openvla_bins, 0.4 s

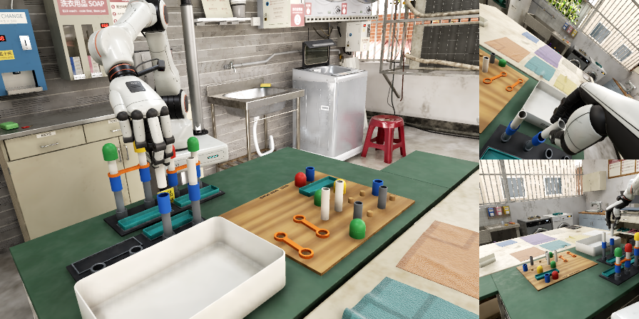R -191 -5 802, 9 95 29, 57 19 -80, 12, tips 21 47 176, 34 80 178, 9 81 178, -14 61 80, -31 59 72. Base. Camera 1317, -6 -94 -34

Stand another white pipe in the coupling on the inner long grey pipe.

129 141 132 128 126 133 1 128 128 128 128 128 128 128 128 128 128 128 128 128 128 128 128 128 128
